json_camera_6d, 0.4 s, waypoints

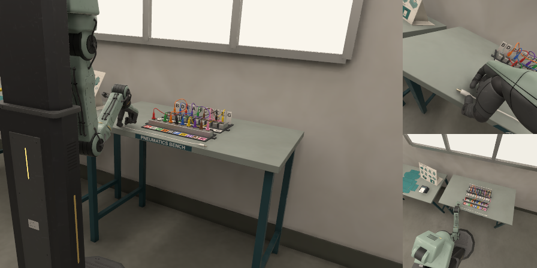R -425 -44 1766, -28 88 38, 40 -25 88, 11, tips 22 35 129, 23 78 130, 8 52 89, -13 48 80. Base. Camera 1400, 7 -95 -31
{"arm": {"position": [-0.425, -0.044, 1.766], "rotation": [-0.870, -0.405, 0.281, 0.403, -0.254, 0.879], "gripper": 0.011, "thumb": [0.022, 0.035, 0.129], "index": [0.023, 0.078, 0.130], "middle": [0.008, 0.052, 0.089], "ring": [-0.013, 0.048, 0.080]}, "base": [0.000, 0.000, 0.000]}

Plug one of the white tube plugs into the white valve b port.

{"arm": {"position": [-0.431, -0.031, 1.772], "rotation": [-0.869, -0.408, 0.281, 0.404, -0.255, 0.878], "gripper": 0.008, "thumb": [0.022, 0.038, 0.129], "index": [0.024, 0.074, 0.130], "middle": [0.007, 0.052, 0.089], "ring": [-0.014, 0.048, 0.079]}, "base": [0.000, 0.000, 0.000]}
